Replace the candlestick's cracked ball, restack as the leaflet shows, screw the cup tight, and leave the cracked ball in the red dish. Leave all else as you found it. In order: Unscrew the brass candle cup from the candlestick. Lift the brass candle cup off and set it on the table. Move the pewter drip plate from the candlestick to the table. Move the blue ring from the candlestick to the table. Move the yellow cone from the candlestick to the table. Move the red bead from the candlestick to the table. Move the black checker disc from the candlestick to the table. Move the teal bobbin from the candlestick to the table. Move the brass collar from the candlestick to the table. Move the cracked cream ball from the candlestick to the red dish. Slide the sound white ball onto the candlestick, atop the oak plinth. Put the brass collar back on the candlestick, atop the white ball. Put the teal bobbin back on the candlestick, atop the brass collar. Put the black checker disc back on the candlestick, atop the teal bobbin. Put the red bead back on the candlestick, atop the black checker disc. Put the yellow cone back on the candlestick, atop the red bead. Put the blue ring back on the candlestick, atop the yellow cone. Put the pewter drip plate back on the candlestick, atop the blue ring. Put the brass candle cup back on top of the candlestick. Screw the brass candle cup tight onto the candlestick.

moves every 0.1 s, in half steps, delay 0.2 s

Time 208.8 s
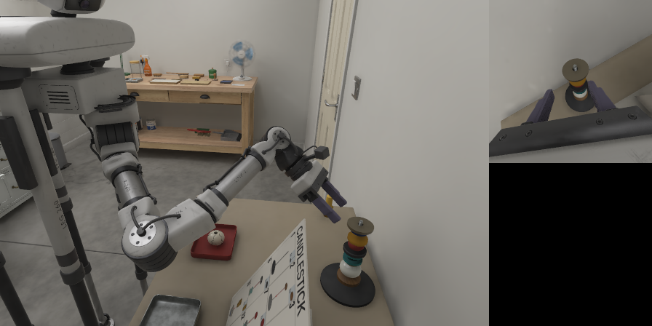C527 R559605396567565464452501412065e454600361

R521532566517528523500
R521532566517526523500e574478563
R524530567517526520500e565460554
R523528565519526519500e558448551
R522528567521526518500e552450552
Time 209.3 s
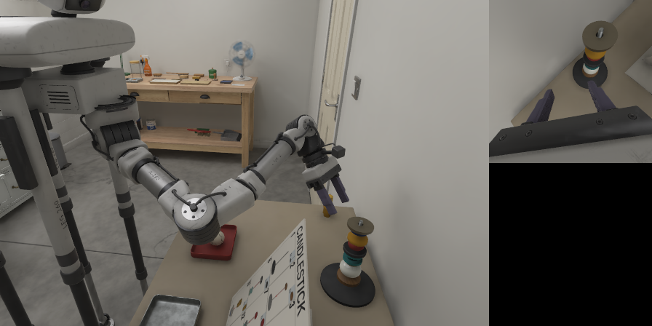C527 R565613412543581461432500426065e475597377

R522528567520526517500e546454553
R523530569522526516500e543460556
R523528569524526515500e540464558
R521526570524526512500e537482562
R519526569524526512500e531500563
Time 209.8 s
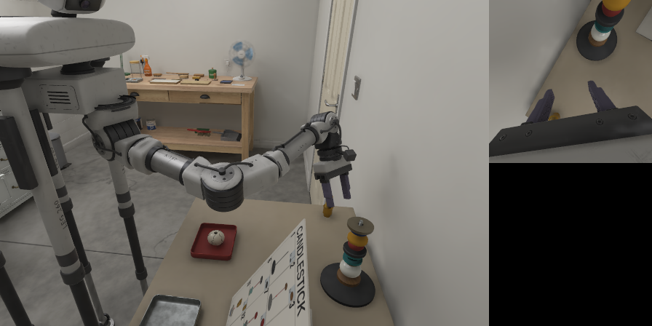C527 R571621429521593469417500444065e489585391

R516528573524526512500
R512528575525526509500
R504528577525524509500
R498526573524524507500
R493522565521520505500
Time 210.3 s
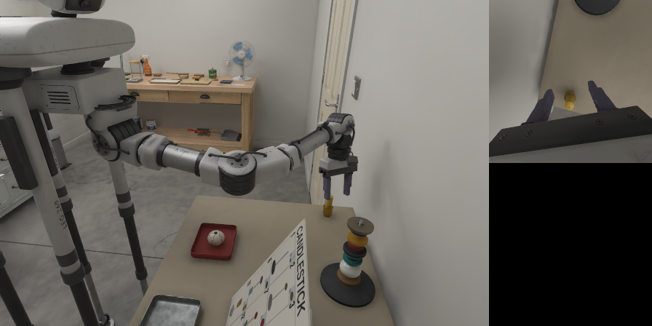C527 R575627448505599487406501465065e496585407

R490514550515516503500
R493508529510508502500
R497502511
hold
R500500500500500500500
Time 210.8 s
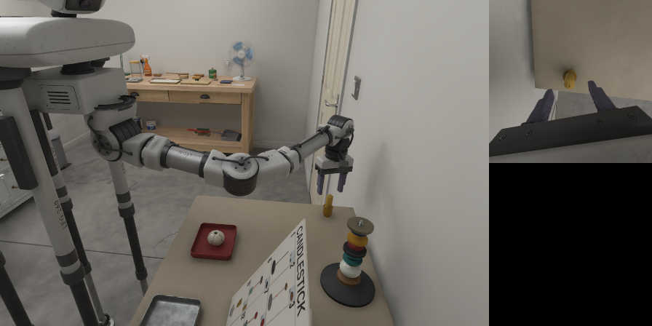C527 R573631460500600501402500478065e498589414

R500500500
R502512499
R502534495
R502558495e494524497
R502574495e494526497
R503574496e494528501
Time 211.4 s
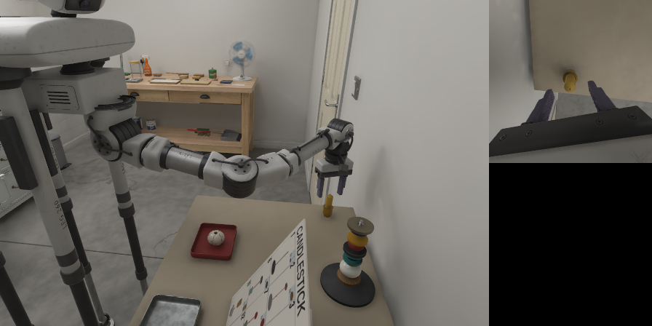C527 R573635460500600501402500478065e497591413

R501566497
R500544500
R498522501
hold
hold
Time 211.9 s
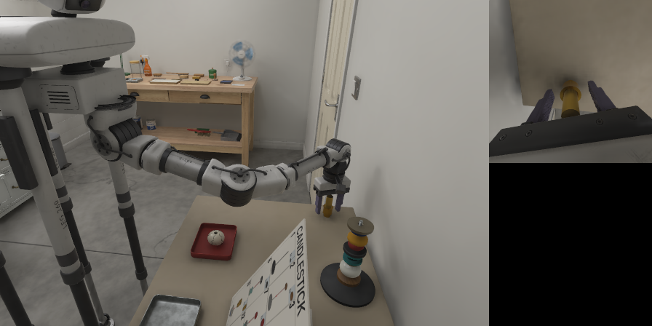C527 R574651459500600501402500478065e496598414

R500500500500500500460
R500500500500500500460
R500500500500500500460
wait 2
R500500500500500500460
R500500500500500500463
hold
